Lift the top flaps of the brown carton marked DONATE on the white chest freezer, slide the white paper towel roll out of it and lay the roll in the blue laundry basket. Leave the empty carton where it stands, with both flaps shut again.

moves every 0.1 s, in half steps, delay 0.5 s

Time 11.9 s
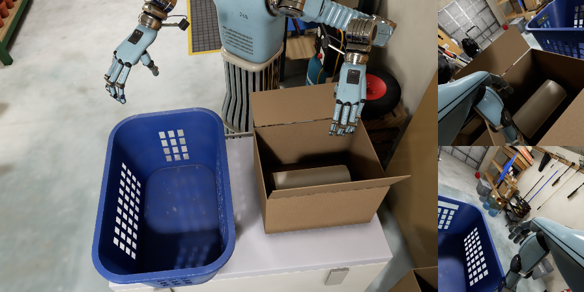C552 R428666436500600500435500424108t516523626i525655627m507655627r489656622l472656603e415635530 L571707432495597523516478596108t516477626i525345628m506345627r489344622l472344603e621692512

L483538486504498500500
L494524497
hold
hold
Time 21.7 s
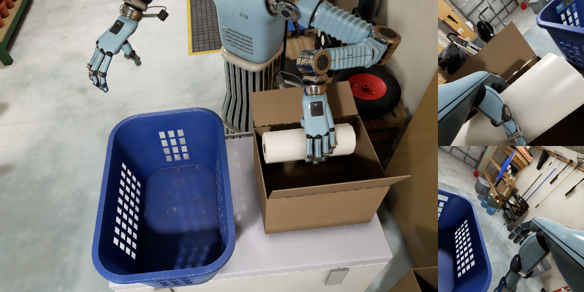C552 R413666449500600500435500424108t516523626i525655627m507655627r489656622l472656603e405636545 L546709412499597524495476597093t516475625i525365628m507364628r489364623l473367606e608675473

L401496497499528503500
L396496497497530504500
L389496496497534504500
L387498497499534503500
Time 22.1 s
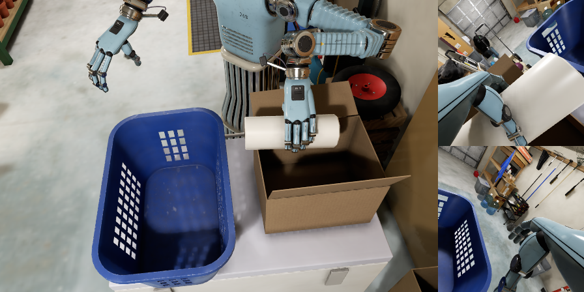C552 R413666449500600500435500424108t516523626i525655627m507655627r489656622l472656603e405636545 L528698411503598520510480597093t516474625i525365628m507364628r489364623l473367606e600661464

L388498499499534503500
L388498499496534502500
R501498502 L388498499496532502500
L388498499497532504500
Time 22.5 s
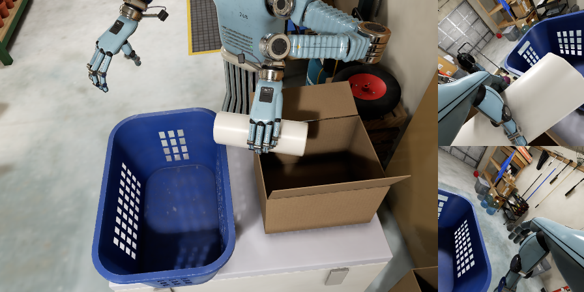C552 R413666448500600500435500424108t516523626i525655627m507655627r489656622l472656603e405636545 L506697410507598519531480593093t516474625i525365628m507364628r489365623l473367606e585665452

L388500499497532504500
L389504501497530504500
L391508500497528504500
L394514498498524501500
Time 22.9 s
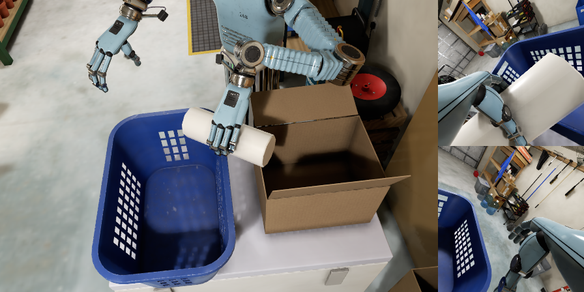C552 R413666449500600500435500424108t516523626i525655627m507655627r489656622l472656603e405636545 L482697410511598516554481582093t516474625i525365628m507364628r489364623l473367606e566672444

L402518499498520501500
L421516502497516504500
L446512502497510504500
L473506501
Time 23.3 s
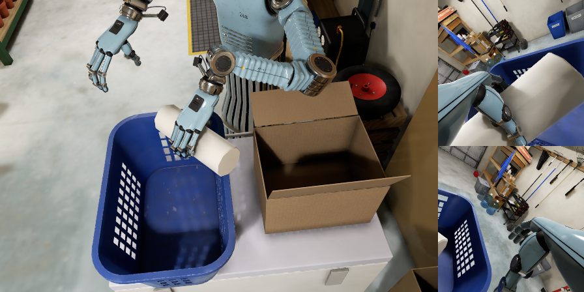C552 R413666448500600500435500424108t516523626i525655627m507655627r489656622l472656603e405636545 L458697409513598513572482567093t516474625i525365628m507364628r489365623l473367606e546674441

L491502500498502501500
hold
hold
hold
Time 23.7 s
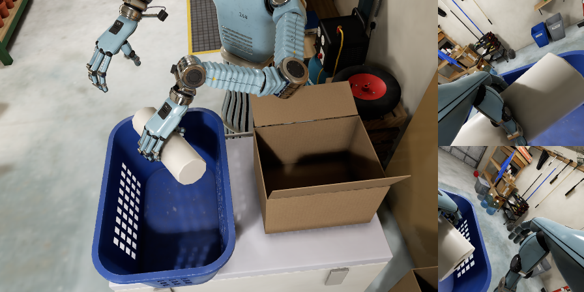C552 R412666449500600500435500424108t516523626i525655627m507655627r489656622l472656603e405636545 L440701408515598511580482557093t516474625i525365628m507364628r489365623l473367606e531675442

hold
hold
L499498503
hold
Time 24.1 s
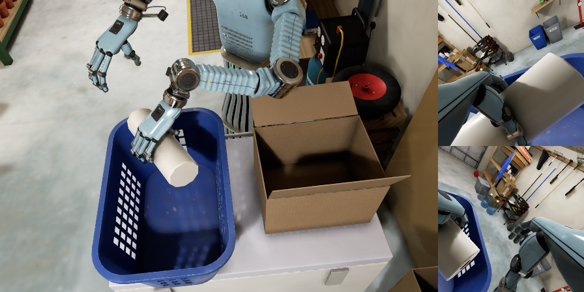C552 R413666448500600500435500424108t516523626i525655627m507655627r489656622l472656603e405636545 L437701408515598509581483556093t516474625i525365628m507364628r489365623l473367606e530675442

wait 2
L501512502502500499500
L501530502
L500556500501500497500
L500576500503500496500
L500590500504500495500
L498594501504500495500
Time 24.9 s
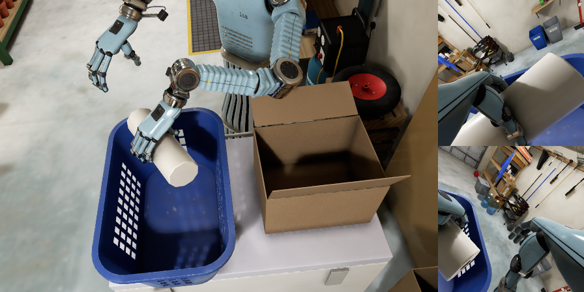C552 R413666449500600500435500424108t516523626i525655627m507655627r489656622l472656603e405636545 L437703409515598510581482556093t516474625i525365628m507364628r489365623l473367606e530676442

L499594498503500494500
L500594500502500495500
L498594501503500496500
L498594501504500495500
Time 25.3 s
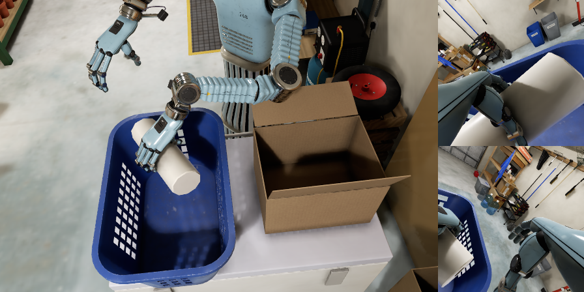C552 R413666449500600500435500424108t516523626i525655627m507655627r489656622l472656603e405636545 L437719409518598512581479555093t516474625i525365628m507364628r489365623l473367606e530683444

L498594501503500494500
L500592500503498494500e476522518
L499578498503498496500
L499564498501500497500m499510501l500503501
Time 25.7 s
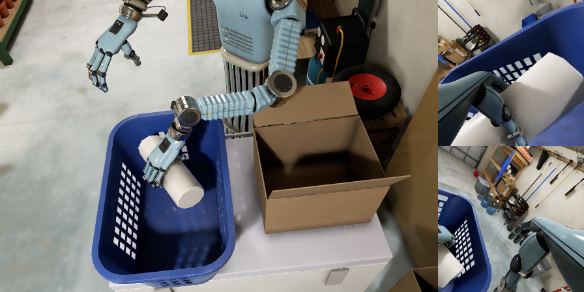C552 R413666449500600500435500424108t516523626i525655627m507655627r489656622l472656603e405636545 L437740408522596515580474554093t516474625i525365628m507364628r489365623l473367606e528692448

L500548500
L499534503
L499520503
L500512500t499489504i499513501m500508500r500502500l500502501
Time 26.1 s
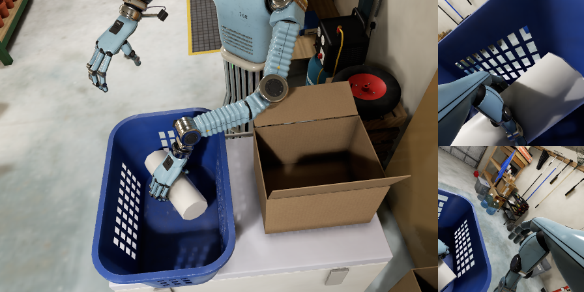C552 R413666449500600500435500424108t516523626i525655627m507655627r489656622l472656603e405636545 L437761408526595518578468554093t516474625i525365628m507364628r489364623l473367606e522697452

L502504499t500497502i500505500m500503500r500501500l500501500
Lt500501501i500499500m500499500r500499500l500499500
Lt500502500i500496500m500496500r500496500l500496500
Lt500504498i500494500m500494500r500494500l500496500
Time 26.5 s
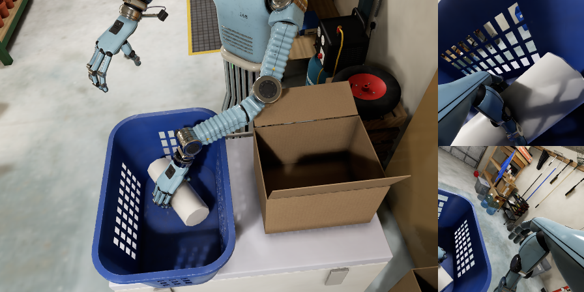C552 R413666449500600500435500424108t516523626i525655627m507655627r489656622l472656603e405636545 L437769408527594519578467553093t516474625i525365628m506364629r489365623l472368606e519700454

L500498500t500512497i500478498m500480498r500478498l499478496
Lt500517491i500472493m500475494r500476495l500475491
Lt500509495i500482495r500482495
Lt500503497i500495497m500492496
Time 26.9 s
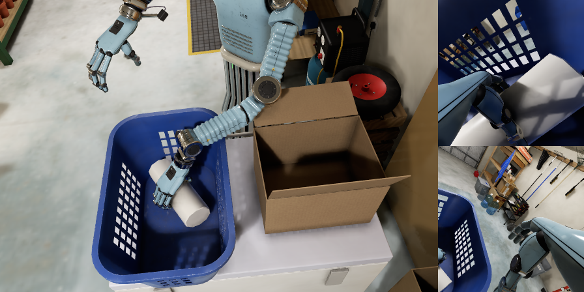C552 R413666449500600500435500424108t516523626i525655627m507655627r489656622l472656603e405636545 L437770408527595518578468554097t516476626i525363628m506363629r488363623l472366606e519700455

Lm500499499r500498499l500498498
Ll500499500
Lt500498501
hold
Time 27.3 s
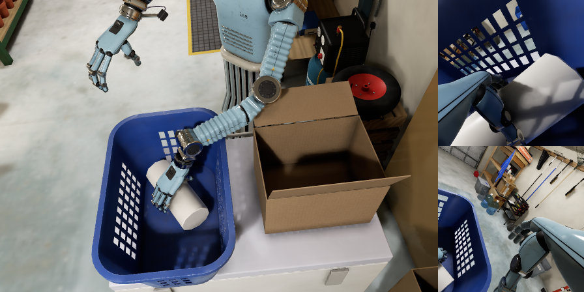C552 R413666449500600500435500424108t516523626i525655627m507655627r489656622l472656603e405636545 L437770408527595518578468554108t516489621i525336623m506338624r488339619l472340599e519700455

hold
hold
L496484497
L490466494
L485448490
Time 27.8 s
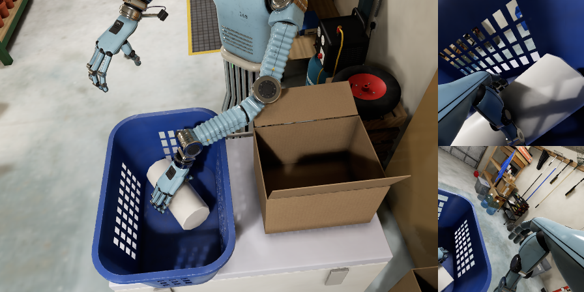C552 R413666449500600500435500424108t516523626i525655627m507655627r489656622l472656603e405636545 L437770408527595518578468554108t516485622i525337623m506337623r488337618l472339597e519700455

L485436490
L489422492498500501500
L496416497497500504500
L508408507497500506500
L519402515495500507500
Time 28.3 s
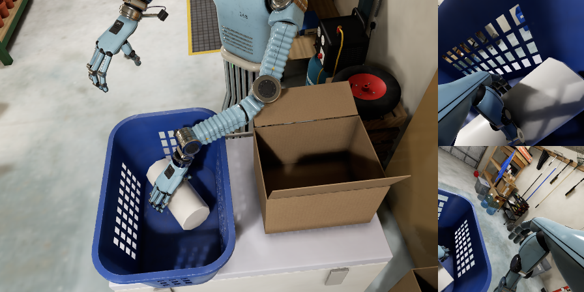C552 R413666449500600500435500424108t516523626i525655627m507655627r489656622l472656603e405636545 L435765407527595518578468554108t516485622i525337623m506337623r488337618l472339597e518697453

L526398518495500507500e555470475
L526398518496500509500e549466478
L526398518496502509500e542466482
L526398518495502507500
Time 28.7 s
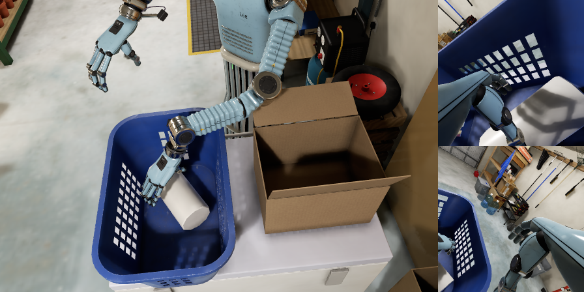C552 R413666449500600500435500424108t516523626i525655627m507655627r489656622l472656603e405636545 L433748406525595517579470554108t516485622i525337623m506337623r488337618l472339597e522692449

L523398517495500507500
L523398517496500509500m500501500
L532410512496496509500i500501500
L546426505493492508500i501500500r500501501l500501501
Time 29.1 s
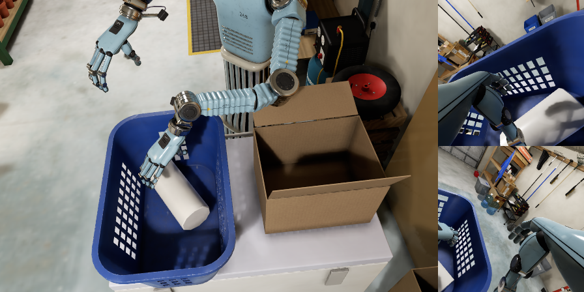C552 R413666449500600500435500424108t516523626i525655627m507655627r489656622l472656603e405636545 L438725409518598512580479556108t516485622i525337623m506337623r488337618l472339597e534685444

L567458493490482507500t500498501i500501501m500501500
L589486484488474507500t500498502i500502502m500502502r500502501
L600500480485470506500t500497501i500502501m500501500
R503500501 L602504479485468506500t500499501i500502501m500502501r500502501l500501502
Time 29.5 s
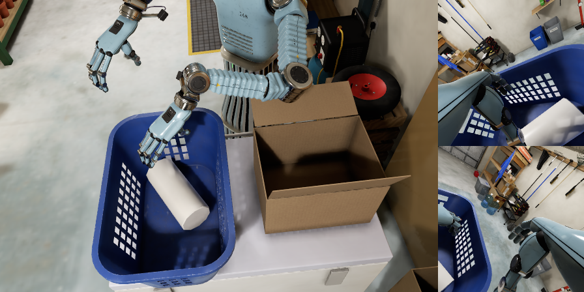C552 R413666449500600500435500424108t516523626i525655627m507655627r489656622l472656603e405636545 L444703413510599506581488557108t516485622i525337623m506337623r488337618l472339597e541678442

R510504506498496496500 L600506480485468506500t500499500m500501500
R521510514496492493500 L600506480485468506500t500496502i500503502m500502501r500502501l500502502
R537520523491486487500 L602506479485468506500t500499501i500499500m500499500e583482532
R553528531488480482500 L602504479485468506500t500498501i500502501m500501501r500502501l499501501
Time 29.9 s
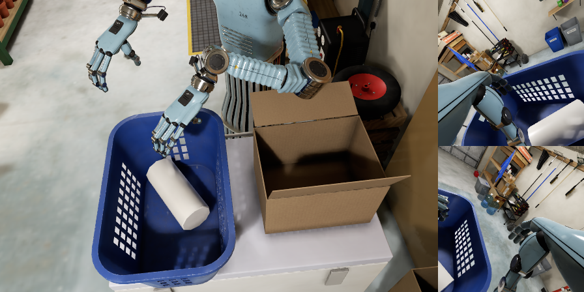C552 R413666449500600500435500424108t516523626i525655627m507655627r489656622l472656603e405636545 L460695410504600498572499569108t516483624i525339624m506339624r488338619l472339598e558677443

R562532535487478480500 L600504480485468506500t500501500m500502502l499500500
R566534537486476478500 L600506480485468506500m500501500r500502501l499500500
R567536536488474477500 L602506479485468506500t500495502i500505502m500502500
R569536535488474477500 L602506479485466506500t500498501i500500501m501500500r500502501l500499499
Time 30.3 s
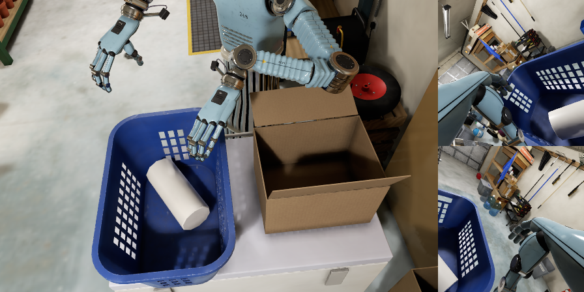C552 R416668450504600498439501421108t516523626i525655627m507655627r489656622l472656603e402638549 L482696405500599486552512584108t517480625i525341625m506340624r488340620l473342601e578676450

R568536534487474475500 L602506479485466506500i500502501m500502501r500501501
R566536535487476475500 L600506478485468506500m500503502r500501501l500499499e541480537
R566536535488476477500 L595504474485468506500i500503501m500500501e536486533
R566536535486474478500 L588500466487470505500t500495501i500505502m500501501l499499499e525498525
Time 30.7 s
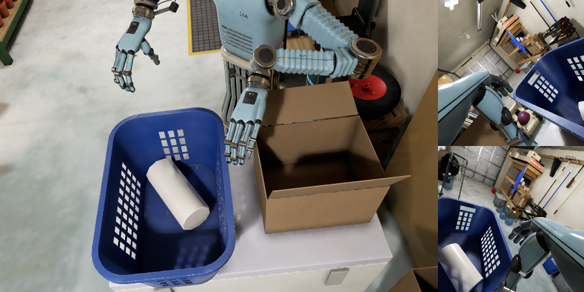C552 R429674456518598490451500413108t516523626i525655627m507655627r489656622l472656603e398645557 L501697400498597476533524591108t517480625i525342626m506342626r488342621l472344603e590672456

R566536535485474476500 L564492445492480502500t499500500i500501500e510500510
R566538535487476475500 L536486424496490500500t500497501i500502501m500503501
R565538533488476477500 L518504420t500502499i500497499m500501500
R567538532486474478500 L510532431502498499500i500497499
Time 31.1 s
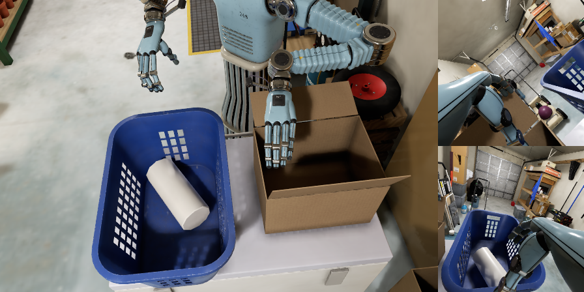C552 R447683465539591485471497404108t516523626i525655627m507655627r489656622l472656603e394658568 L525697394500593463506537593108t517478626i525345627m506344626r489343622l473345604e603667467

R567538532486474478500 L506548469504498500500
R568538534488476477500 L500550513510500501500e502516504
R568538534488476477500 L496530556513500502500e510488510
R565538533486476478500 L494506585514500501500
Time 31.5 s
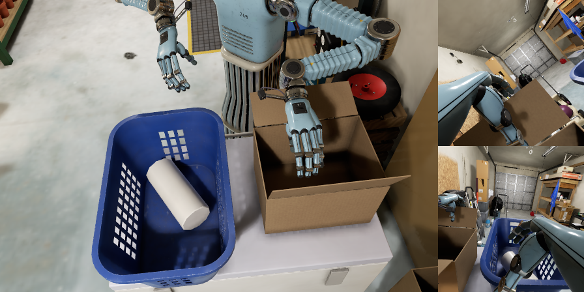C552 R463691472556581485488489401108t516523626i525655627m507655627r489656622l472656603e393671576 L537696380503591458494542591108t516476627i525348628m506345627r489344622l473347605e602668466

R559544529487478480500 L492508600521500500500i500503502l499500500
R551554523490482482500 L493516601526500502500i500505502
R534570513496488488500 L494522594531500503500i500502501
R520584507497492495500 L493530588536500503500
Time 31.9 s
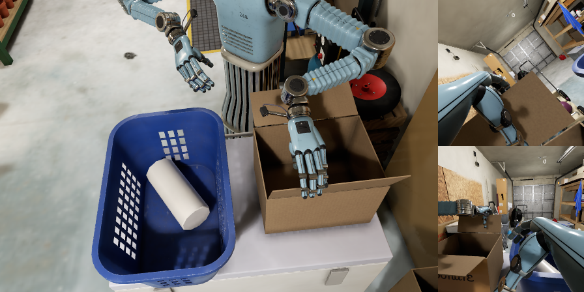C552 R479698479572569489505479402108t516523626i525655627m507655627r489656622l472656603e396686579 L538704377503593463493537593108t516477626i525343626m506345627r489344622l473345603e602671466

R514588504 L493542575536500503500i500499500
R517582502502500499500 L495550557535500502500e497502499
R530564500 L497554540530500500500e495502496
R539544497 L499548528522500502500e497508499
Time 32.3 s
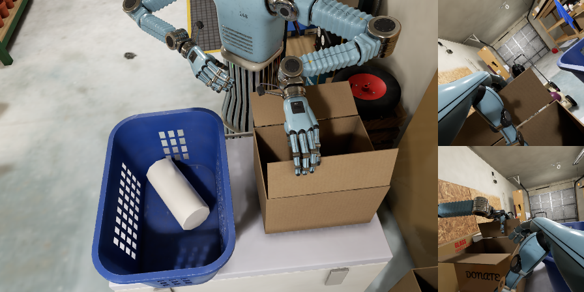C552 R492709485582557495516469406108t516523626i525655627m507655627r489656622l472656603e400695579 L536705399502597476493524597108t516476626i525346627m506345627r489344622l473345604e606665471

R536526499 L500534516514500501500
R523514501 L500516509507500501500
R510504501 L505488504
R502500499 L510460497498500501500
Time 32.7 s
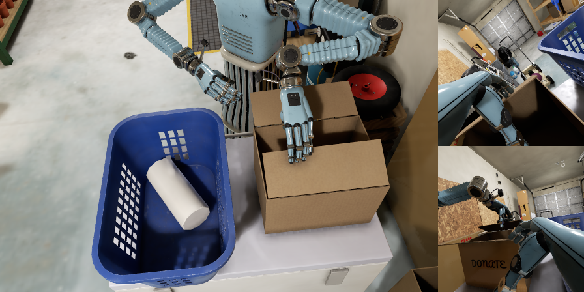C552 R496727486583555496518467407108t516523626i525655627m507655627r489656622l472656603e405704578 L535715415500600501492499600108t516477626i525344627m506345627r489344622l472346605e606666471

L517432486493500499500
L523412479490500499500
L524406473490500499500
L522406470490500499500
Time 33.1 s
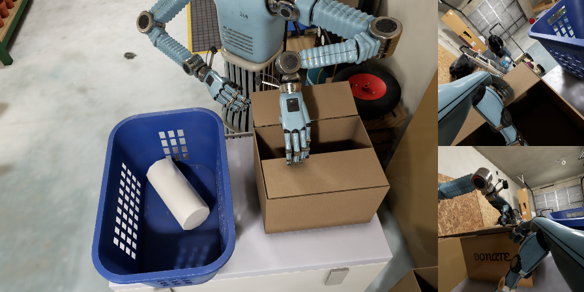C552 R502732486583555497518468407108t516523626i525655627m507655627r489656622l472656603e409710578 L535721419499600509492491599108t516477626i525344627m506345627r489344622l472346605e606668471

L514402479492500498500
L504402491
L499418498
L498440501
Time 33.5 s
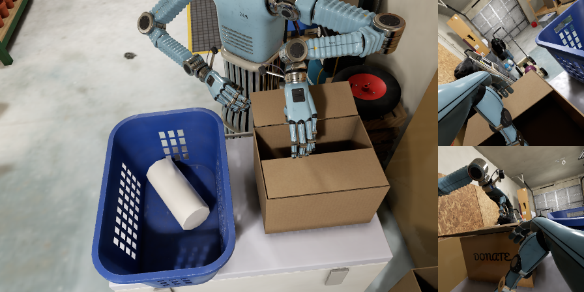C552 R503732485583556496518468407108t516523626i525655627m507655627r489656622l472656603e409711578 L538707416499600505493495600108t516477626i525344627m506345627r489344622l472346605e609666474

L501468502
hold
L500500500
hold
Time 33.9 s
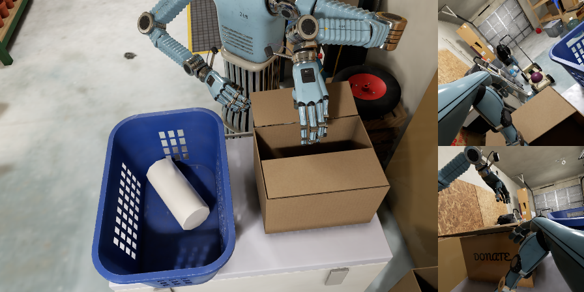C552 R503732485583556496517468407108t516523626i525655627m507655627r489656622l472656603e409711578 L541683411500600500493500600108t516477626i525344627m506345627r489344622l472346605e607661472

hold
hold
L500500500
L501500497
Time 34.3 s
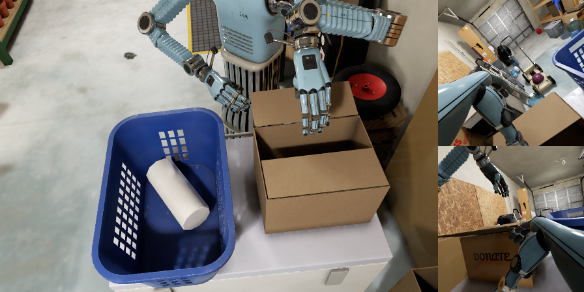C552 R503732485583556496517468407108t516523626i525655627m507655627r489656622l472656603e409711578 L542678411500600500493500600108t516477626i525344627m506345627r489344622l472346605e606659471

hold
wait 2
R513500502
R525498500
R534488495
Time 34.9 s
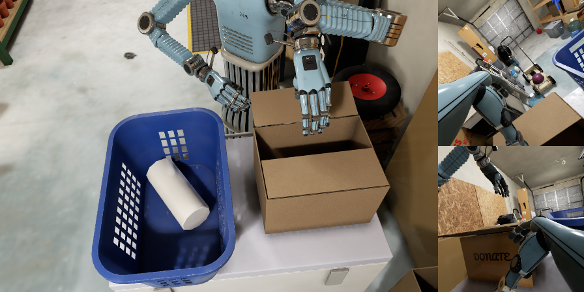C552 R503732485583556496517468407108t516523626i525655627m507655627r489656622l472656603e409711578 L541678411500600500493500600108t516477626i525344627m506345627r489344622l472346605e606659471

R536476492
R526456486
R516436475
R509424461499500503500
R507418451498500505500
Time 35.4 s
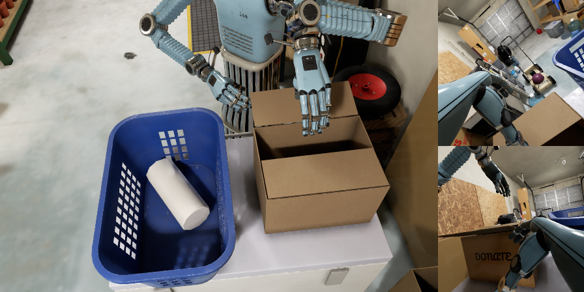C552 R506732485583556497518468407108t516523626i525655627m507655627r489656622l472656603e413716578 L541678411500600500493500600108t516477626i525344627m506345627r489344622l472346605e606659471

R506416444498502513500
R505418445500506521500
R506436444501508527500
R507458442503508530500
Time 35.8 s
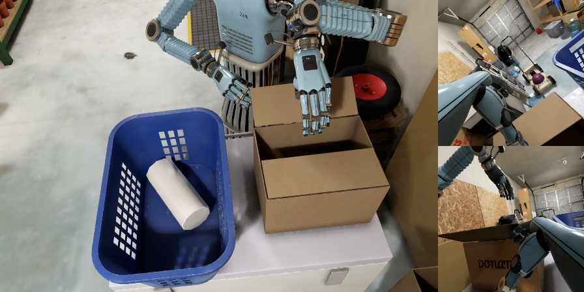C552 R511721481583556497518468407108t516523626i525655627m507655627r489656622l472656603e417718570 L541678411500600500493500600108t516477626i525344627m506345627r489344622l472346605e606659471

R508478439504508532500
R509492441506510533500
R512502441508510532500m500501500
R513508443510512531500
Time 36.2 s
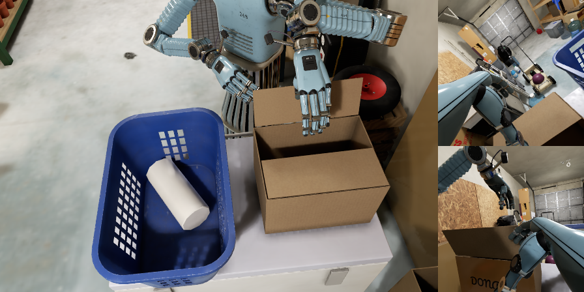C552 R512704469575566495519471406108t516523626i525655627m506655627r489656622l472656603e418711550 L541678411500600500493500600108t516477626i525344627m506345627r489344622l472346605e606659471

R513514448512512530500
R515518451513512529500e539428433
R516524453515514528500e541418437
R516530457515514528500e548418442
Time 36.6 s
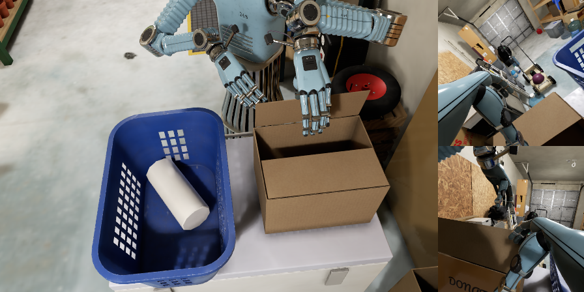C552 R513701455557582495519481404108t516523626i525655627m506655627r489656622l472656603e422698531 L541678411500600500493500600108t516477626i525344627m506345627r489344622l472346605e606659471

R516532462516514525500e556430452 Le500494504
R514534467514514522500e561452461
R512540475509510516500e548484476 L499500503
R508546485505504509500m500499500e531510490
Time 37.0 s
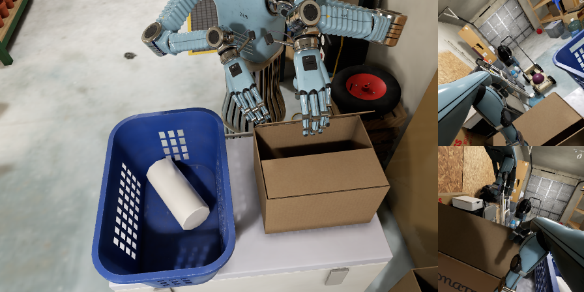C552 R515704445539592499515493401108t516523626i525655627m506656627r489656622l472656603e429687519 L542678411500600500493500600108t516477626i525344627m506345627r489344622l472346605e606659471

R504542491
R503532494
R504512498
R501490502m500501500
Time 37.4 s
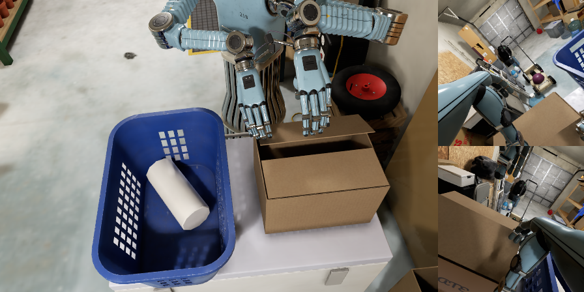C552 R518713435519598509503509400108t516523626i525655627m506656627r489656622l472656603e443672507 L542678411500600500492500600108t516477626i525344627m506345627r489344622l472346605e607658472

R501456502
R496424505
R485410515e484456500
R478412526
